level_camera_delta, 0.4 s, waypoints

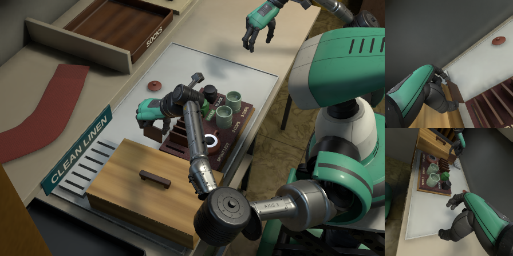R 225 908 1159, 0 100 0, -83 0 -55, 62, tips 15 8 124, 24 85 125, 6 85 125, -10 40 66, -22 39 59. L -112 941 822, -9 100 4, 89 10 -44, 38, tips 15 -10 124, 15 -81 125, 6 -45 63, -10 -42 56, -22 -42 51. Base. Camera 1866, 0 76 65, 100 0 0

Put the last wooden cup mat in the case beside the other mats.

R500500500500500500501t500500500i500500500m500499500r500500500l500500500 L564512482500500500485t501478497i502522497m500500500r500500500l500500500 B500500500
